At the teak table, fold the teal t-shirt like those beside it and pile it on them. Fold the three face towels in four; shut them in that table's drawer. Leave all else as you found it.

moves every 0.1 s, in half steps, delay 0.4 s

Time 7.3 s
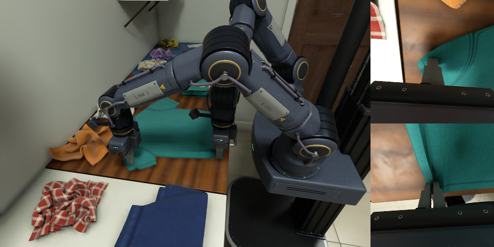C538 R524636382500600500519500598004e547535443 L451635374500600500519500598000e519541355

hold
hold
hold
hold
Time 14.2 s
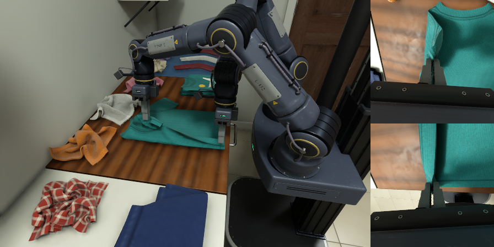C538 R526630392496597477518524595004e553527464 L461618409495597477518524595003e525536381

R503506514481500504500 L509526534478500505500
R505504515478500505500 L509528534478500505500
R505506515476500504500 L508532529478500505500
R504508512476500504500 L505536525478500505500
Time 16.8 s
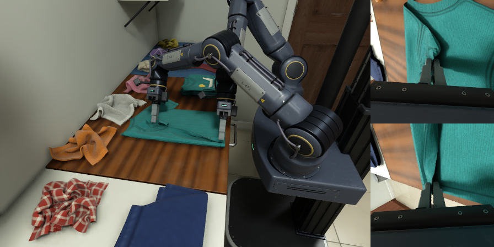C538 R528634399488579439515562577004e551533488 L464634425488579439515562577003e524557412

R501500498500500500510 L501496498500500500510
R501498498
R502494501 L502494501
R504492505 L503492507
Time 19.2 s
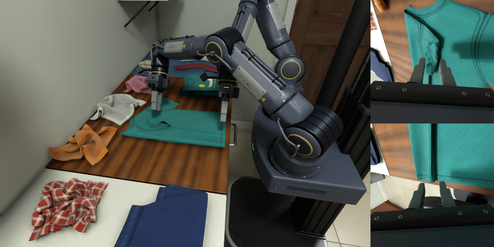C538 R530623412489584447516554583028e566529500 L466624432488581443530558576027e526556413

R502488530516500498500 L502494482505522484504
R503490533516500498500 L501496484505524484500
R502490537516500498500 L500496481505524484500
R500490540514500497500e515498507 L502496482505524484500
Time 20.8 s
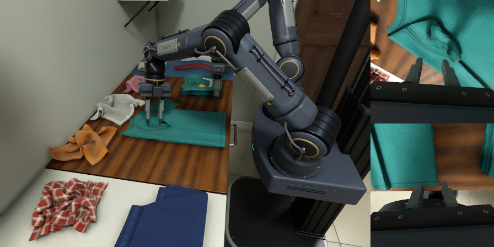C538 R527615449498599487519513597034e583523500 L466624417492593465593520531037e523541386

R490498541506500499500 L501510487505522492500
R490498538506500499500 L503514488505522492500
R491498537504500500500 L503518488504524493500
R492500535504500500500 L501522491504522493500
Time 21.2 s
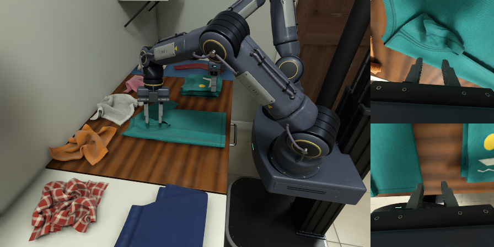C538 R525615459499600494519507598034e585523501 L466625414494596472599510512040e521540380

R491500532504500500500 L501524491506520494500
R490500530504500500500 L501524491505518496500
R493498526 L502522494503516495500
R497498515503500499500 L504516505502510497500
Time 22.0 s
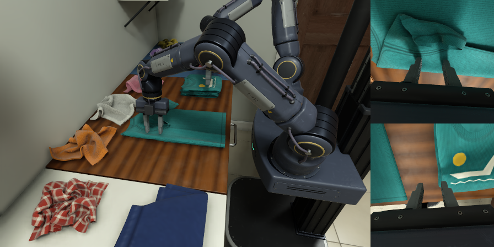C538 R520615474499600499519501598034e586523502 L466634410496598479598500482040e518542373

L509500534
L508498536
L508498539
L509500541
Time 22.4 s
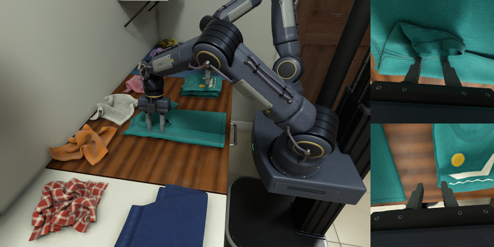C538 R520615474500600500519500598034e586523502 L467636416496598480598500481040e517543376

L510500540
L511500543
L510500544
L510500540
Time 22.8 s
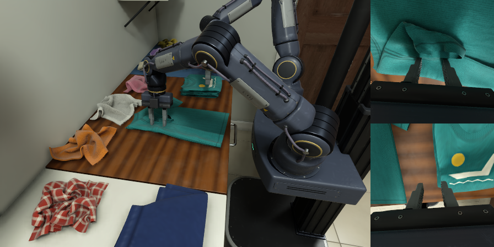C538 R520615474500600500519500598034e586523502 L469636425496598480598500481040e517545381

L511500538
L509500534
L508496529
L506488520
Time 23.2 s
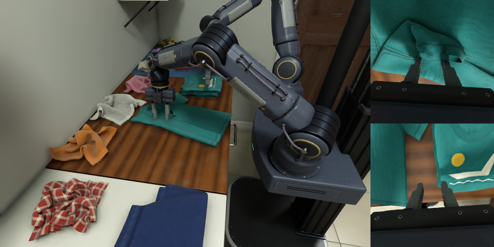C538 R520615474500600500519500598034e586523502 L470636434496598480598500481040e517548388

L504478517
L504472512
L503472507
L501482503
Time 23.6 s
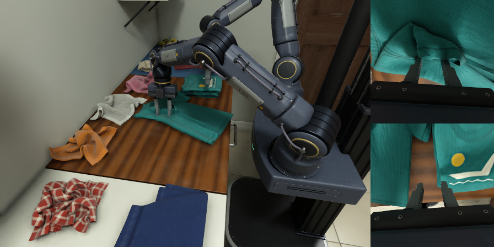C538 R520615474500600500519500598034e586523502 L472635442496598480598500481040e518550394

hold
hold
hold
hold
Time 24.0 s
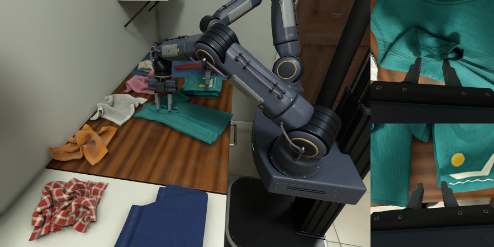C538 R520615474500600500519500598034e586523502 L472630444496598480598500481040e519550395

L502476494502492501500
L500456488503484502500
L498446484505482503500
L499448480505480503500
L498452477506478502500
L496458473507476500500
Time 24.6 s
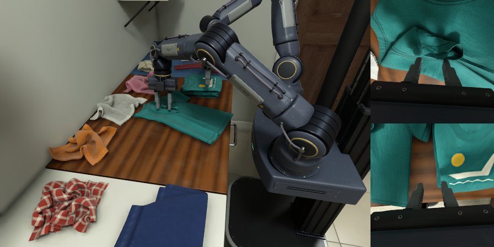C538 R520615474500600500519500598034e586523502 L472628444497598480599500484040e519549395

L494462468509474501500
L494464465509474501500
L492466461510474499500
L489468457510474499500
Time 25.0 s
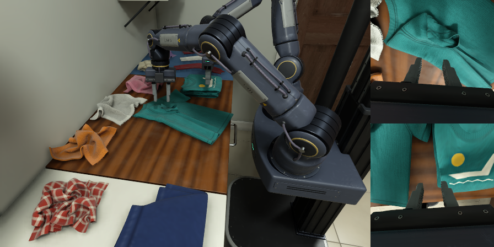C538 R520615474500600500519500598034e586523502 L472617440497599484600503499040e522543390

L486468451510472499500
L488468449510472499500
L487472446510472499500
L485474445510470499500
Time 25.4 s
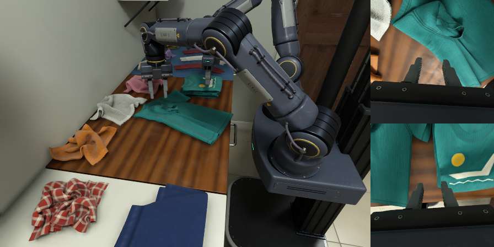C538 R520615474500600500519500598034e586523502 L470609433500600490598502519040e523539382

L485476445511472498500
L485480445511472498500
L484480440510470499500
L485482443510472499500
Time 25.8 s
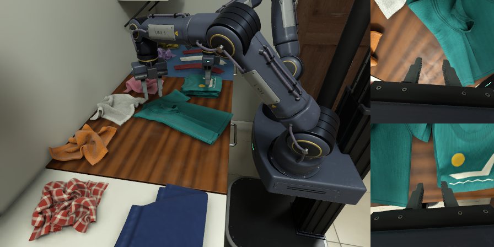C538 R520615474500600500519500598034e586523502 L467603422501600498592500540040e525534373

L485484443508474498500
L485486443508474495500
L485488443509476494500
L485488443508478495500
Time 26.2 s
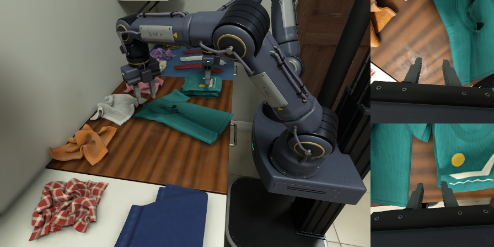C538 R520615474500600500519500598034e586523502 L463598410502600507581494559040e528532363

L486490444505478496500
L488492449505480496500
L486494451505482496500
L488496456505484496500
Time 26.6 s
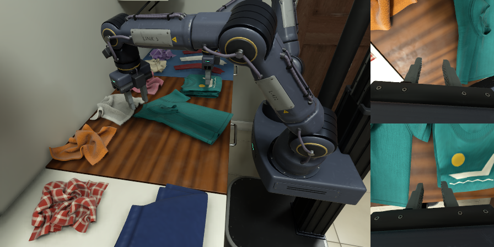C538 R520615474500600500519500598034e586523502 L459595397503599514567488573040e529531356

L495496475504490498500
L501498491
L503498499
hold
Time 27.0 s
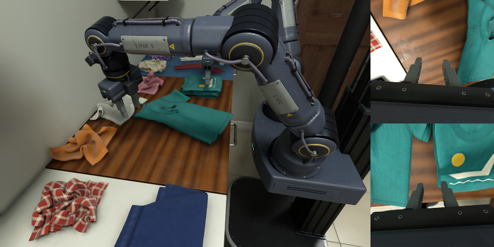C538 R520615474500600500519500598034e586523502 L455594384504598519553482583040e528533351

hold
hold
hold
L503498502
hold
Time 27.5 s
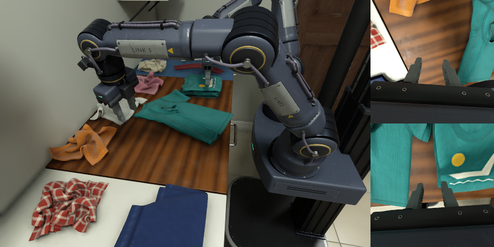C538 R520615474500600500519500598034e586523502 L455594382504598521551480584040e529533350

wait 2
L508504522503496499500
L512510544505492496497
L516514556508492495500
L519518560510492495500
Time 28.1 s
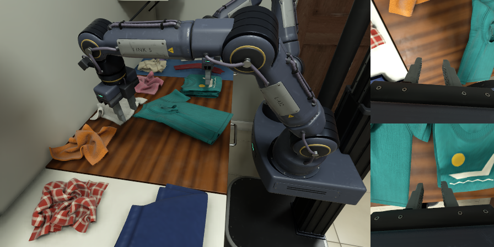C538 R520615474500600500519500598034e586523502 L455594382504598521551480584040e529533350

L521520563509490494500
L519524567509488494496
L518528571512488493500
L519530570512488493500
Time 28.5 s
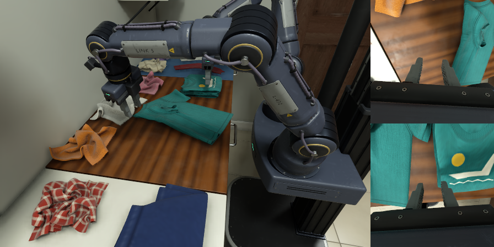C538 R520615474500600500519500598034e586523502 L457596392505597525546475586037e528532352

L519534570512488493500
L519538570512486493496
L518540569512486493500
L518540569512488493500
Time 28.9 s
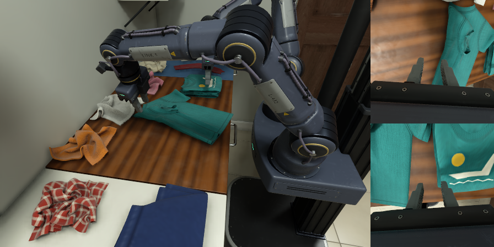C538 R520615474500600500519500598034e586523502 L461602407508594533536467587033e527533355

L517540566512488493500
L515540562510488495497e480520513
L514542559509490497500
L513542554507494497500
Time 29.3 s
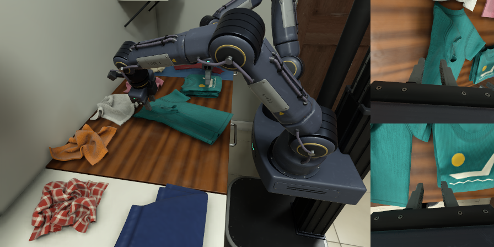C538 R520615474500600500519500598034e586523502 L465611423509590542525457587029e524535359

L511542550
L510544547
L508542539
L508534529
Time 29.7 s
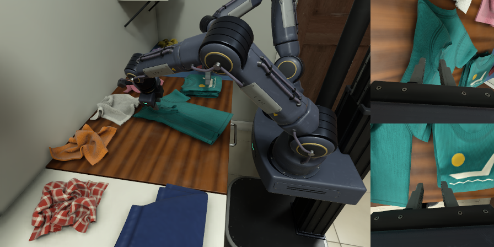C538 R520615474500600500519500598034e586523502 L468621437509587549517451585026e520539363

L505520515
hold
hold
hold
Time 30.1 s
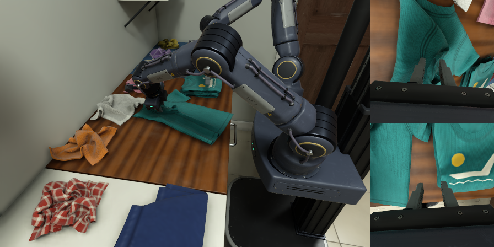C538 R520615474500600500519500598034e586523502 L470630446510587549516450585026e516544370

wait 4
L502498504
L502500511
L504502517
L505500518
L505500515
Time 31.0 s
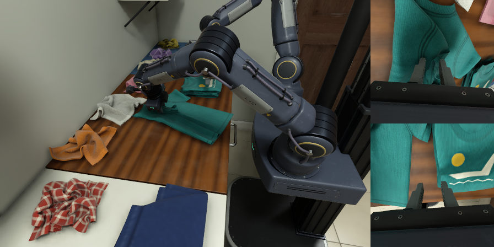C538 R520615474500600500519500598034e586523502 L470632448509587549516450585026e515545371

L503500514
hold
hold
L503498499500500500492
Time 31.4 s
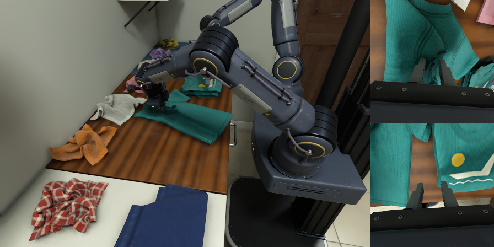C538 R520615474500600500519500598034e586523502 L470632451509587549516450585026e515546373

hold
hold
hold
hold
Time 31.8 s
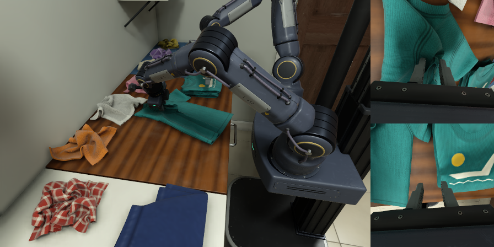C538 R520615474500600500519500598034e586523502 L470633453509587549516450585026e515546375

hold
L501500498500500500495
L500500496
L500502493500500500496
L500502493
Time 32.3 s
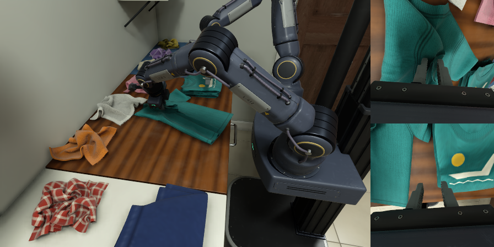C538 R520615474500600500519500598034e586523502 L471633453509587549516450585018e515546375

L502502494500500500495
L502502494
L500502493
hold
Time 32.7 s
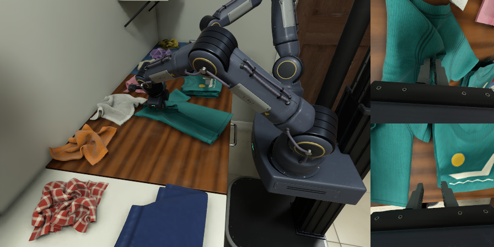C538 R520615474500600500519500598034e586523502 L470633452510587549516450585008e515546375

L500500496
L500500496500500500490
hold
hold
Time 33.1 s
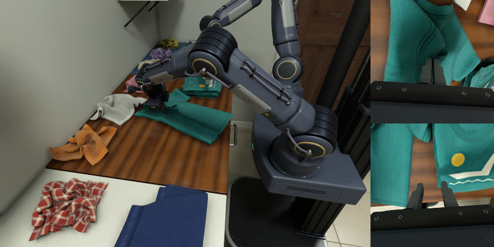C538 R520615474500600500519500598034e586523502 L470634451510587549516450585002e515546374

hold
L500482496499500502500
L499466490
L499456487497500501500
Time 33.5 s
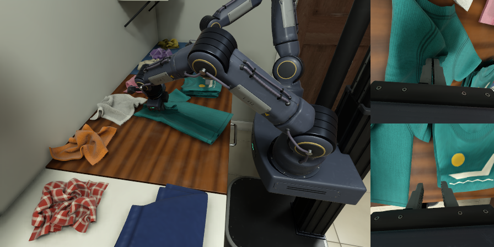C538 R520615474500600500519500598034e586523502 L470634451510587549516450585002e514547374

L497456486
L496458481497500501500
L495458475
L494462472497500501500
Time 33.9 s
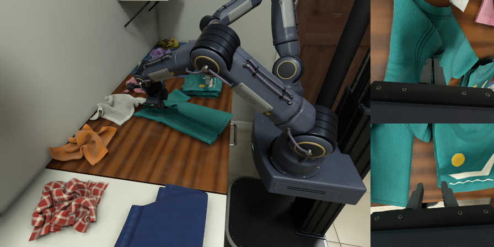C538 R520615474500600500519500598034e586523502 L470629449509587548516451586002e516545373

L490466467497500501500
L488468459497500501500
L488468449497500501500
L485472445497500501500
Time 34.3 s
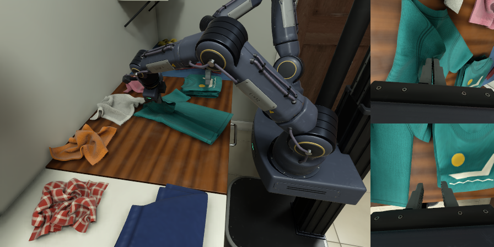C538 R520615474500600500519500598034e586523502 L468620445509588547516453587002e519541371

L483476441497500501500
L484486440
L484496440
L483502441
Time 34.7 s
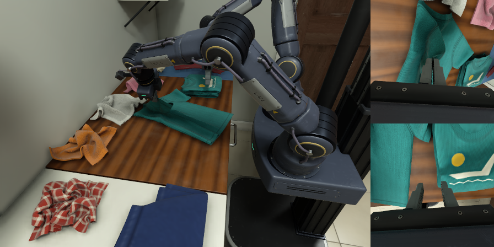C538 R520615474500600500519500598034e586523502 L465614435508589545516455588002e521538366

L482506439503500499500
L482510439
L482512439503500499500
L484512440
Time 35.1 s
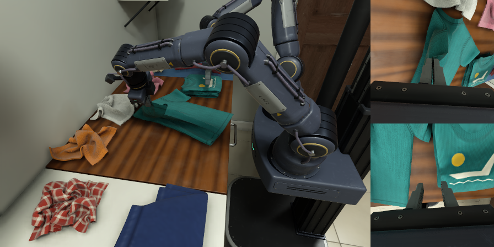C538 R520615474500600500519500598034e586523502 L461611422508590544517455588002e522537360

L486516441503500499500
L487522446
L489528447503500499500
L489530450
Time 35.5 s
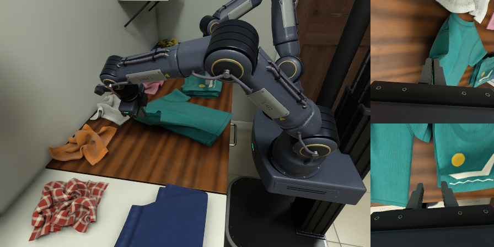C538 R520615474500600500519500598034e586523502 L457614409509589546516454587002e521538354

L489532450502500501500
L490532453503500499500
L493530452503500499500
L493526452
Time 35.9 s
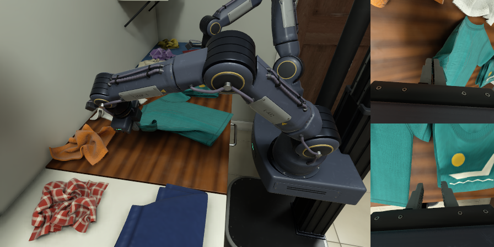C538 R520615474500600500519500598034e586523502 L454619397509588547516452586002e520542348

L494522453
L496520455
L498518456
L499516457
